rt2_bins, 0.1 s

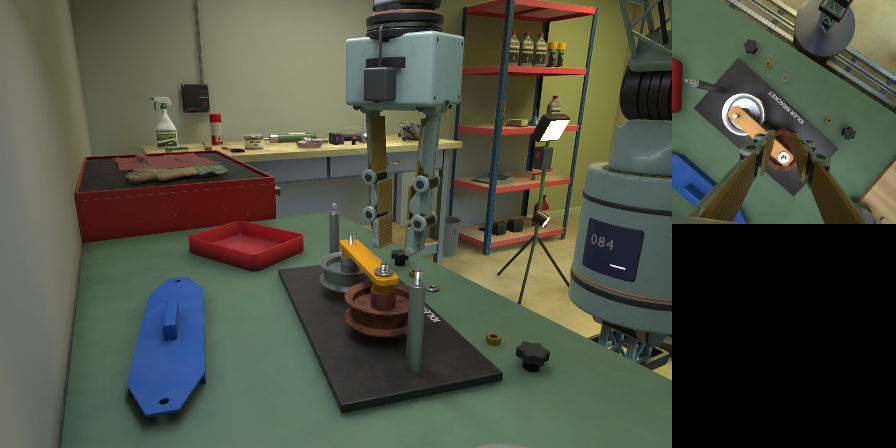R 789 103 140, -2 -1 -100, -41 91 0, 37. Camera 1119 573 314, -43 -86 -28, -89 45 0

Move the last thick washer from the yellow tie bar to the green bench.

0 136 133 125 128 128 128 201
